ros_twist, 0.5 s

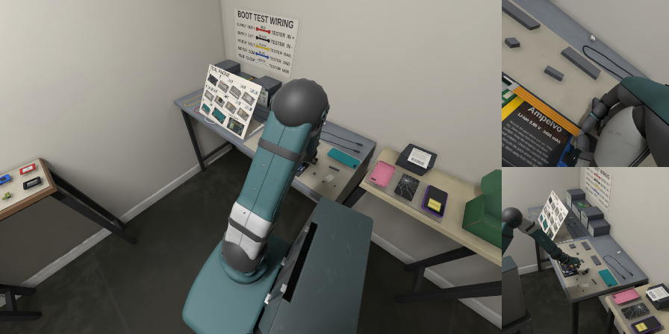R 56 -527 881, 13 -9 -99, -22 -97 6, 0, tips 18 34 106, 19 56 108, 6 43 68. Base. Head -59 50. Camera -21 106 1540, 33 -55 -77, -86 -51 0

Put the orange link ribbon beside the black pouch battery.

twist: {linear: {x: 0.002, y: 0.002, z: -0.020}, angular: {x: 0.00, y: 0.00, z: 0.02}}
gripper: {position: 0.000}
thumb: {thumb_x: 0.000, thumb_y: 0.000, thumb_z: 0.000}
index: {index_x: 0.000, index_y: 0.000, index_z: 0.000}
middle: {middle_x: 0.000, middle_y: 0.000, middle_z: 0.000}
cmd_vel: {linear: {x: 0.000, y: 0.000}, angular: {z: 0.000}}
head: {pan: 0.00, tilt: 0.00}
